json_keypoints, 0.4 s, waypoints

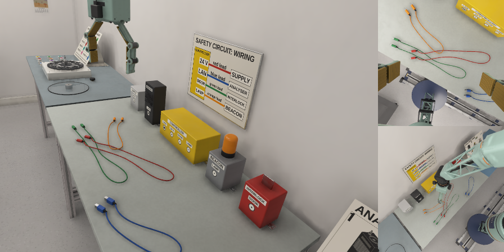R 681 -57 362, 0 -1 -100, 0 -100 1, 176. Base. Camera 46 -763 626, 78 43 -46, 53 -84 11
{"arm": {"points": [681.6, -56.2, 481.6, 681.4, 40.8, 360.8, 681.5, -155.2, 362.4]}, "base": [0.0, 0.0, 0.000]}

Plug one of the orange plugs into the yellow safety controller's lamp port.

{"arm": {"points": [682.2, -57.9, 480.9, 682.2, 40.1, 360.9, 682.2, -155.9, 360.9]}, "base": [31.6, 71.5, 0.072]}
